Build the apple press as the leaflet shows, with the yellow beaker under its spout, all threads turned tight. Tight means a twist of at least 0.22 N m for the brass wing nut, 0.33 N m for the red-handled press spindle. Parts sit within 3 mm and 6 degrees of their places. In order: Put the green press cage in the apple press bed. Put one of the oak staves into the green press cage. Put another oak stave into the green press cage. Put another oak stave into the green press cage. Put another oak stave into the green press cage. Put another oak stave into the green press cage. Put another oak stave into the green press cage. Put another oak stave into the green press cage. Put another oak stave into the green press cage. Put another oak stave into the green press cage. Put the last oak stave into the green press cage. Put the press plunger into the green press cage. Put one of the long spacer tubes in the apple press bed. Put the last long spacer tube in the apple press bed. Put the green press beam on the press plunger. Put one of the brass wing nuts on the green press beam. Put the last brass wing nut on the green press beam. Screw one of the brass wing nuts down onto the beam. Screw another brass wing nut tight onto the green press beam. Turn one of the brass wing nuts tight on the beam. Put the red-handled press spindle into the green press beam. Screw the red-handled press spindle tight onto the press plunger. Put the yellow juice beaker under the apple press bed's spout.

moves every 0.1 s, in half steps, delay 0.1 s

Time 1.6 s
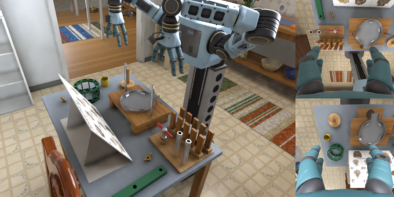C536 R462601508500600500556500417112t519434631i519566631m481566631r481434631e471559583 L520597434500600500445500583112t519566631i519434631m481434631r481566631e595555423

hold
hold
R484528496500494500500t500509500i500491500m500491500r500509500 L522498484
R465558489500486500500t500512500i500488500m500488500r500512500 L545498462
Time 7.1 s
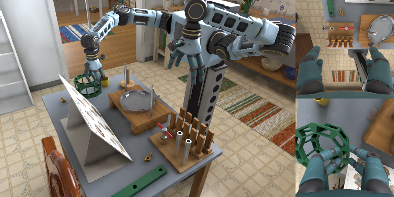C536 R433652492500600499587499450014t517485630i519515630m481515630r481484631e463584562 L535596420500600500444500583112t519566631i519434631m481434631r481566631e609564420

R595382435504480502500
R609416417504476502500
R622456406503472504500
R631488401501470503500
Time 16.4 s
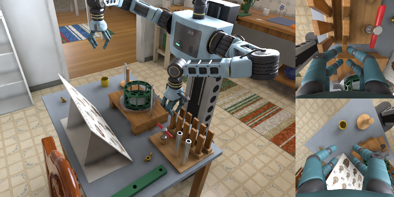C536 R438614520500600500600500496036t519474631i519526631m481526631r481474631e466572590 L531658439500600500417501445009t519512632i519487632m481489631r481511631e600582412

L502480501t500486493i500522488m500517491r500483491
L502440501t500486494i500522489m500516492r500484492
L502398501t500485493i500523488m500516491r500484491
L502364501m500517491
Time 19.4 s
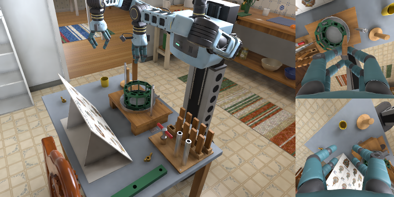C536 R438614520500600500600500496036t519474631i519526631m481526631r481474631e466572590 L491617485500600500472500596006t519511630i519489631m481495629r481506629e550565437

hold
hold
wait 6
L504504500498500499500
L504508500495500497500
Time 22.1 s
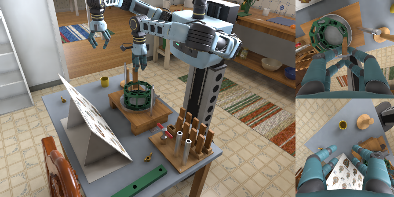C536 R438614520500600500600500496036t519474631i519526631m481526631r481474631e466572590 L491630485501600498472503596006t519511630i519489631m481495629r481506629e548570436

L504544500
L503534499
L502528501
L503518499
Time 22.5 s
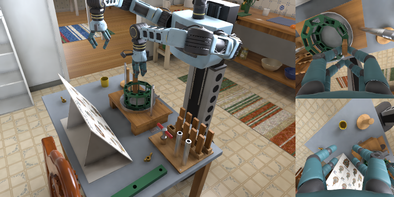C536 R438614520500600500600500496036t519474631i519526631m481526631r481474631e466572590 L491638485501600498472503596006t519511630i519489631m481495629r481506629e547573435

hold
hold
hold
Lt500494498i500511496m500507497r500493497
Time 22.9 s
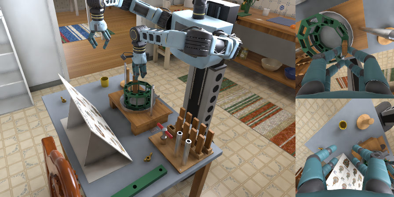C536 R438614520500600500600500496036t519474631i519526631m481526631r481474631e466572590 L491640485501600497472503596006t519511630i519489631m481495629r481506629e547574435

Lt500500501i500499500m500499500r500499500
Lt500502500i500498500m500498500r500502500
Lt500504500i500496500m500496500r500504500
Lt500507499i500494499m500492500r500508500
Lt500507500i500494500m500491501r500509501
Lt500504500i500496500m500492502r500508502
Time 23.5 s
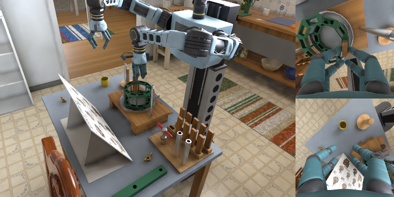C536 R438615520500600500600500496036t519474631i519526631m481526631r481474631e466572590 L491640485501600498472503596014t519515631i519485631m481490629r481509629e547574435

Lm500494502r500506502
hold
hold
L503484499r500502500
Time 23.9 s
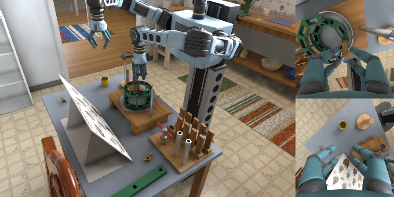C536 R438614520500600500600500496036t519474631i519526631m481526631r481474631e466572590 L491640485501600498472503596022t519519631i519481631m481482631r481517631e547574435

L503460499e504480505
L516444486500486500500e520472492
L538444461500460500500e546466472
L568464434500432500500
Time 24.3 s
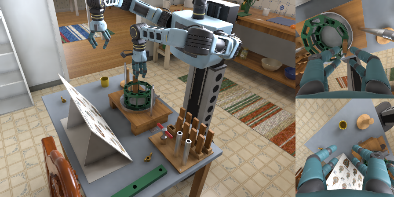C536 R438614520500600500600500496036t519474631i519526631m481526631r481474631e466572590 L492636485501600498471503596022t519519631i519481631m481482631r481519631e548572435

L596492411502406501500
L616516398502390501500
L625530394502382501500
L628538393500378500500
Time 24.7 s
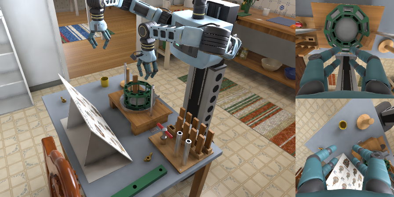C536 R438614520500600500600500496036t519474631i519526631m481526631r481474631e466572590 L503633473501600499435501576022t519519631i519481631m481482631r481519631e562569425

L625540391500378500500e655526441
L619542384500378500500e659538455
L610542377500378500500
L594542368500378500500
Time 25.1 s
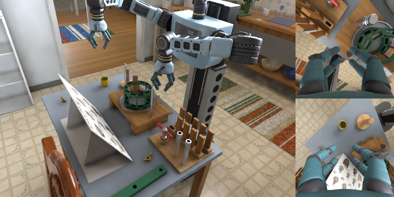C536 R438614520500600500600500496036t519474631i519526631m481526631r481474631e466572590 L522638456500600500402500522022t519519631i519481631m481481631r481519631e586572415

L576542359500380500500
L555550373501398498500
L538566405499426497500
L522574444497456496500
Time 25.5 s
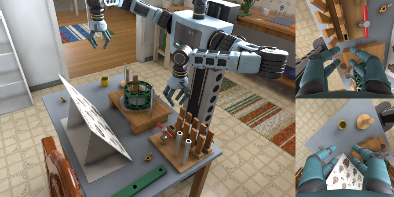C536 R438614520500600500600500496036t519474631i519526631m481526631r481474631e466572590 L535645436499600501408500461022t519519631i519481631m481481631r481519631e608583413

L512574472496478498500
L506556489
L504536497
hold
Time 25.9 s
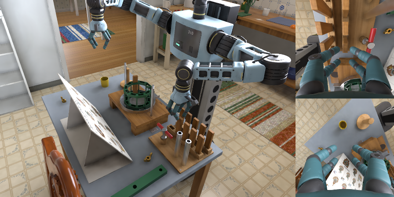C536 R438614520500600500600500496036t519474631i519526631m481526631r481474631e466572590 L537656429500600500417501444022t519519631i519481631m481481631r481519631e611587413

hold
hold
hold
hold
hold
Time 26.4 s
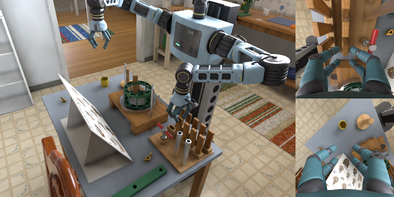C536 R438614520500600500600500496036t519474631i519526631m481526631r481474631e466572590 L537658429500600500417500444022t519519631i519481631m481481631r481519631e611588413

L501498503
hold
L498498504
hold
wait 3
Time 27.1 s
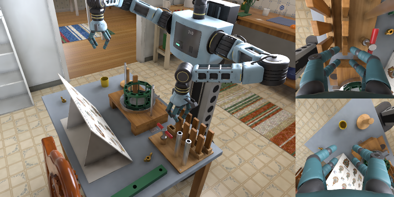C536 R438614520500600500600500496036t519474631i519526631m481526631r481474631e466572590 L537658429500600500417500444022t519519631i519481631m481481631r481519631e610588413

Lt500496500i500504500m500505500r500495500
hold
Lm500505500
Lt500496500i500504500m500505500r500495500
Lt500496500i500504500m500505500r500495500
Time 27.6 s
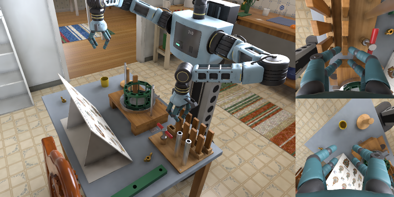C536 R438614520500600500600500496036t519474631i519526631m481526631r481474631e466572590 L537658429500600500417500444015t519516631i519484631m481486631r481515631e610588413

Li500504500
Lt500496500i500504500r500497500
Lt500497499i500506498m500507498r500494498
Lt500489495i500517492m500517491r500483492
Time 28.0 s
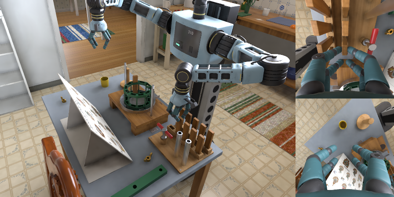C536 R438614520500600500600500496036t519474631i519526631m481526631r481474631e466572590 L537658429500600500417500444009t519512631i519487631m481490631r481510631e610588413

Lt500484491i500526485m500525485r500476486
L502476501t500486493i500522488m500519489r500482489
L502436501t500487494i500522489r500483490
L502394501i500522489r500482490
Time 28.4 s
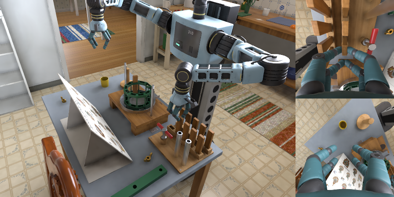C536 R438614520500600500600500496036t519474631i519526631m481526631r481474631e466572590 L537657429500600500417500444006t519511630i519489630m481495629r481506629e610588413

L502366501t500486494i500523488m500519489
L496352507500494500500
L482350518500484500500
L457366539501462498500
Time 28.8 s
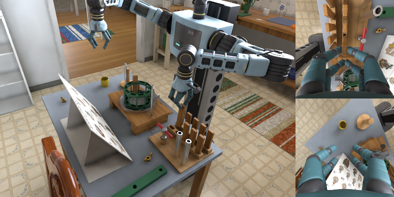C536 R438614520500600500600500496036t519474631i519526631m481526631r481474631e466572590 L537637429500600500418499443006t519511630i519489630m481495629r481506629e612585414

L426394563501436498500e403418508
L403422587501414498500i500522489m500518490e378410517
L387442604503400499500e364410531
L377454605502394501500
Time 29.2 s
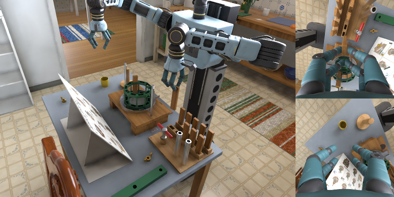C536 R438614520500600500600500496036t519474631i519526631m481526631r481474631e466572590 L526621438501600500440500420006t519511630i519489630m481495629r481506629e601574414

L369460599502390501500
L363470577502390501500
L355478553501394503500t500487494m500517490r500483491
L372496528501412503500
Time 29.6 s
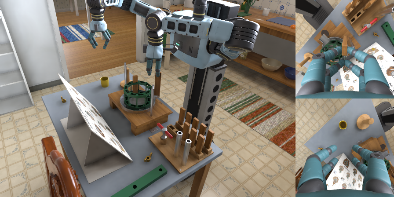C536 R438614520500600500600500496036t519474631i519526631m481526631r481474631e466572590 L505615451502600501493501400006t519511630i519488630m481495629r481506629e579562421

L406514512501438503500
L444524503501464503500
hold
hold
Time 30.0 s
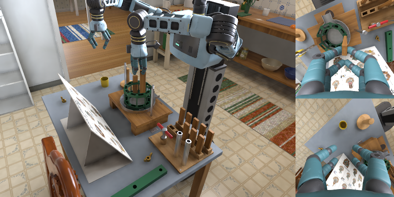C536 R437615520500600500600500496036t519474631i519526631m481526631r481474631e466572590 L491616454501600501526501403006t519511630i519489630m481495629r481506629e564560429

L499504497
hold
hold
hold
hold
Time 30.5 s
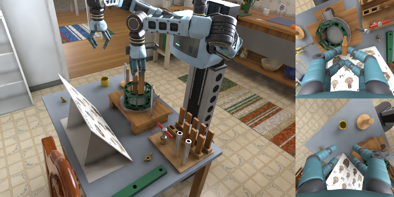C536 R438614520500600500600500496036t519474631i519526631m481526631r481474631e466572590 L490617453500600501528501404006t519511630i519489630m481495629r481506629e563561429

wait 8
L503502499502500501500
L503506499
L503510499
L503512499502500501500
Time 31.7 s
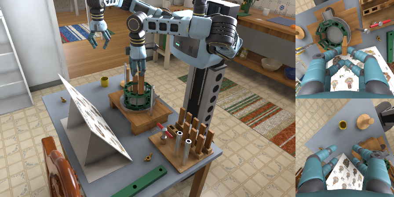C536 R438614520500600500600500496036t519474631i519526631m481526631r481474631e466572590 L490618453500600502528502404006t519511630i519489630m481495629r481506629e563561429

L503514499
L503514499
hold
hold
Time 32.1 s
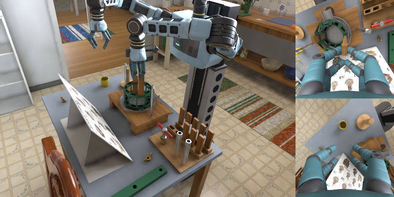C536 R438614520500600500600500496036t519474631i519526631m481526631r481474631e466572590 L490620453500600503528503404006t519511630i519489630m481495629r481506629e563562428

hold
hold
L504514502
L504532502
L502554501
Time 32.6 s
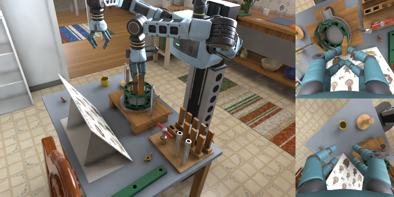C536 R438614520500600500600500496036t519474631i519526631m481526631r481474631e466572590 L490621453500600503528503404006t519511630i519489630m481495629r481506629e563562428

L503566499
L503570499e489520494
L503566499
L502554501
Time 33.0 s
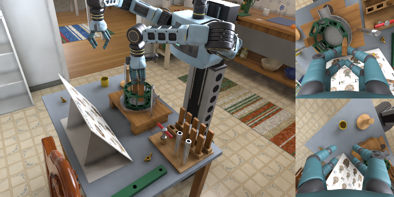C536 R438614520500600500600500496036t519474631i519526631m481526631r481474631e466572590 L490630453500600503528503404006t519511630i519489630m481495629r481506629e562565427

L504544502
L504534502
L502526501
L503516499
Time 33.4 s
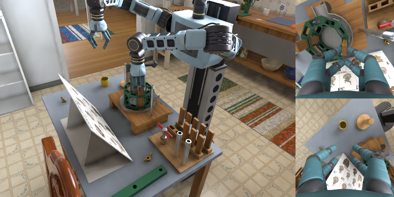C536 R438614520500600500600500496036t519474631i519526631m481526631r481474631e466572590 L490638453500600503528503404006t519511630i519489630m481495629r481506629e561568426

hold
hold
hold
hold
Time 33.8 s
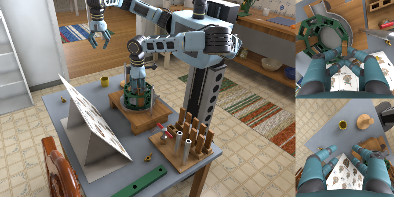C536 R438614520500600500600500496036t519474631i519526631m481526631r481474631e466572590 L490640453500600503528503404006t519511630i519489630m481495629r481506629e561568426

Lt500494498i500512495m500509496r500491496
Lt500501500i500500501m500501500r500501500
Lt500502500i500498500m500498500r500502500
Lt500504500i500496500m500496500r500504500
Lt500506500i500494499m500490500r500508500
Lt500507501i500493500m500490501r500509501
Lt500504500i500496500m500491501r500508501
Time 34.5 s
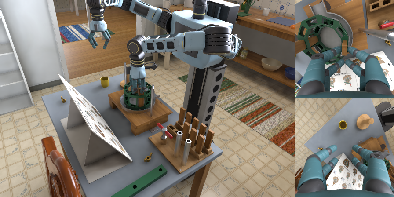C536 R438614520500600500600500496036t519474631i519526631m481526631r481474631e466572590 L490640453500600503528503404014t519515630i519485631m481491630r481510629e561568426

Lt500501500m500494501r500505501
Lr500503501
Lt500500501
L502486501
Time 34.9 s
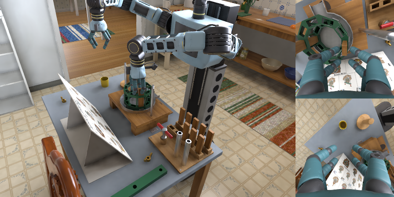C536 R438614520500600500600500496036t519474631i519526631m481526631r481474631e466572590 L490640453500600503528503404022t519519630i519481631m481482631r481518631e561568426

L502462501
L507438479500510500500
L515422440499526502500
L528420399499544502500
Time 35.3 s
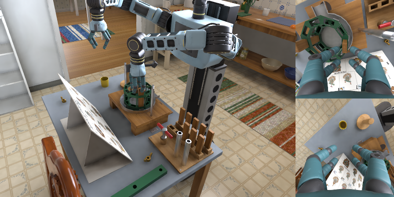C536 R438614520500600500600500496036t519474631i519526631m481526631r481474631e466572590 L490636453500600503527503404022t519519631i519481631m481482631r481518631e562567426

L544428372498558499500
L569452372498570499500
L601484388498580499500
L628520416497586501500
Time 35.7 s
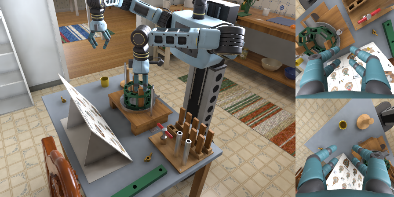C536 R438614520500600500600500496036t519474631i519526631m481526631r481474631e466572590 L495625436500600502501502400022t519519631i519481631m481482631r481518631e571567421

L644548444497586501500e635544458
L650568463496584500500
L650580477496580498500
L647586478498580499500
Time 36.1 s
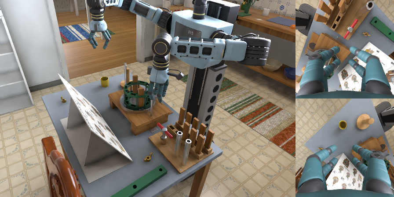C536 R438614520500600500600500496036t519474631i519526631m481526631r481474631e466572590 L515630425499600501458501409022t519519631i519481631m481482631r481518631e592573414

L645588474498580499500
L624592475500568500500
L589594481500550500500
L552590491498530499500
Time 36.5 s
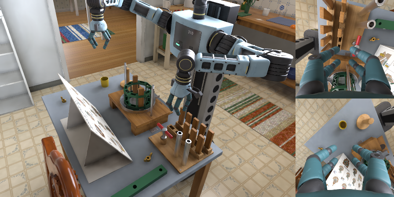C536 R438614520500600500600500496036t519474631i519526631m481526631r481474631e466572590 L537643421499600500425500434022t519519631i519481631m481482631r481518631e614586414

L524580497
L511560501
hold
L504516502500500500500
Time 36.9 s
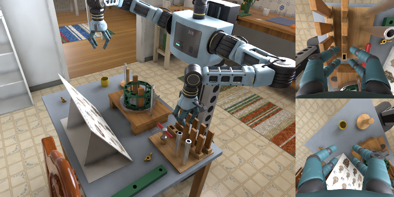C536 R438614520500600500600500496036t519474631i519526631m481526631r481474631e466572590 L543656419500600500417500444022t519519631i519481631m481482631r481518631e619592415

hold
hold
hold
hold
hold
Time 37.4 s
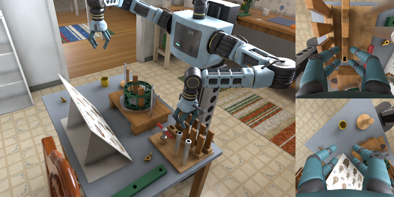C536 R438614520500600500600500496036t519474631i519526631m481526631r481474631e466572590 L543658419500600500417500444022t519519631i519481631m481482631r481518631e619592415

L501498503
L498498504
hold
hold
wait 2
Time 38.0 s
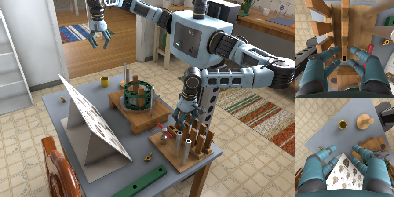C536 R438614520500600500600500496036t519474631i519526631m481526631r481474631e466572590 L543658420500600500417500444022t519519631i519481631m481482631r481518631e619592415

Lt500494499i500504500m500504500r500495500
hold
Lt500494500r500495500
Lt500496500i500504500m500504500r500495500
Lt500496500i500504500m500504500r500495500
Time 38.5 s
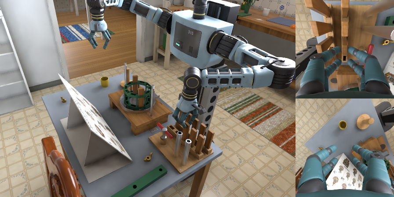C536 R438614520500600500600500496036t519474631i519526631m481526631r481474631e466572590 L543658420500600500417500444014t519514631i519484631m481485631r481514631e619592415

Lt500497500i500504500m500504500
Lt500499500i500501500m500501500r500499500
Lt500492497i500512495m500511496r500489495
Lt500485493i500522489m500520490r500479489
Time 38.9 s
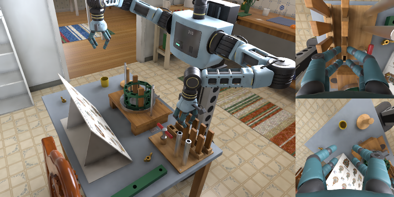C536 R438614520500600500600500496036t519474631i519526631m481526631r481474631e466572590 L543658420500600500417500444010t519511631i519486631m481488631r481510631e619592415

Lt500485492i500523488m500520489r500479488
L502476501t500486494i500521490m500515492r500484492
L502436501t500488494i500519491m500513493r500487493
L484400510500496500500t500489495i500519492m500512494
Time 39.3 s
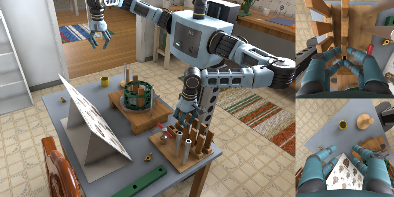C536 R438614520500600500600500496036t519474631i519526631m481526631r481474631e466572590 L543657420500600500417500444006t519509630i519487630m481494629r481504629e619592415

L452384527500486500500i500518492r500488494
L418382541501478498500m500511494
L395386549501472498500
L385390551501470498500t500490496i500517493m500511495
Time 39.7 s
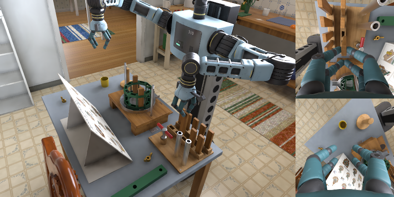C536 R438614520500600500600500496036t519474631i519526631m481526631r481474631e466572590 L538642422500600500420500440006t519510630i519487631m481494629r481505629e614587414

L382392549500468500500
L379396550502468501500r500489495e371422523
L376402552502466501500m500510495
L372412559502466501500t500490496i500516493r500490495
